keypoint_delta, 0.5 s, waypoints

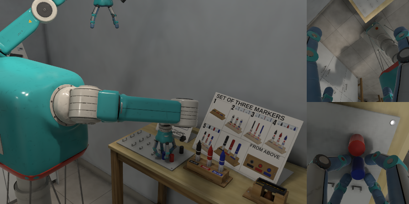R 70 718 1119, 0 100 -1, -97 0 -26, 32, tips 0 -23 123, 23 0 123, 0 22 123, -23 0 123. L -212 173 1303, 0 100 0, 83 0 -56, 126, tips 0 73 123, 73 0 123, 0 -73 123, -73 0 123. Base. Camera 751, 1 38 92, 100 -3 0

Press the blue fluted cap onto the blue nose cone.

R500500500484500495517500504t500508500i492500500m500490499r508500500 L500500500 B500500500
